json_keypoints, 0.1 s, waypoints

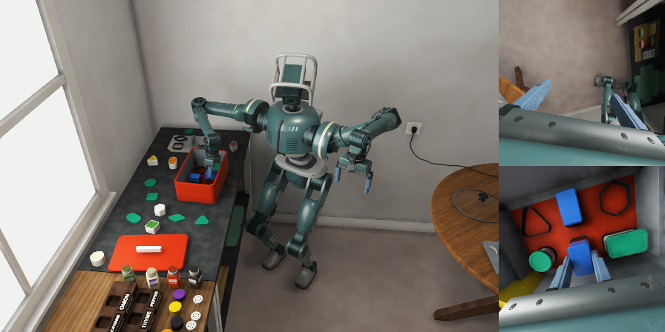R 320 -309 79, 5 -11 -99, -90 -43 1, 35. L 345 468 368, 0 0 -100, 0 -100 0, 110. Base. Camera 1560 914 1351, -64 -50 -58, -60 80 -2
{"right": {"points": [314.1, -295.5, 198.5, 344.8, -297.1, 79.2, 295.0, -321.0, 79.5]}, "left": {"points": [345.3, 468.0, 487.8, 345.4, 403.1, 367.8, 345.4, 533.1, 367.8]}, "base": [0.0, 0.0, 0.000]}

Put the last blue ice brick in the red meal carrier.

{"right": {"points": [313.9, -295.2, 174.5, 328.9, -304.5, 55.4, 310.9, -313.2, 55.5]}, "left": {"points": [345.3, 468.0, 486.7, 345.4, 403.0, 366.7, 345.3, 533.0, 366.7]}, "base": [0.3, -0.1, 0.001]}
